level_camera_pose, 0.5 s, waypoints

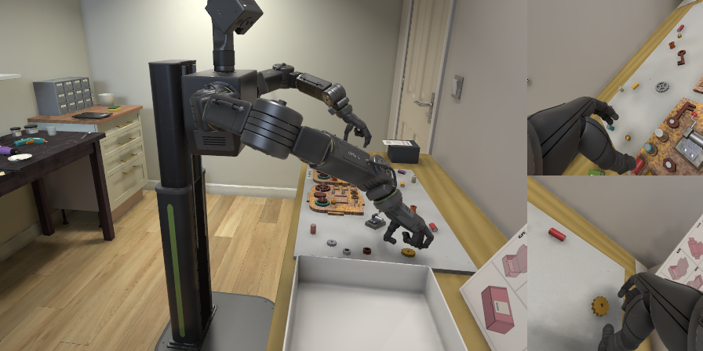R 336 458 750, 0 100 0, 91 0 -41, 30, tips 13 10 91, 13 69 91, 5 36 62, -8 34 55, -18 33 50. L 349 366 1342, 0 100 0, -95 0 33, 58, tips 13 -4 105, 20 -75 106, 5 -75 106, -8 -33 55, -18 -33 49. Base. Camera 1314, 0 35 94, 100 0 0
R584614438500600500591500459030t500500500i500500500m500500500r500500500l500500500 L587592586500600500405500533058t500500500i500500500m500500500r500500500l500500500 B500500500

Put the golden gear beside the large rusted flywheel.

R586618439500600500591500459030t500499500i499500500m500500499 Li501500500l501500499
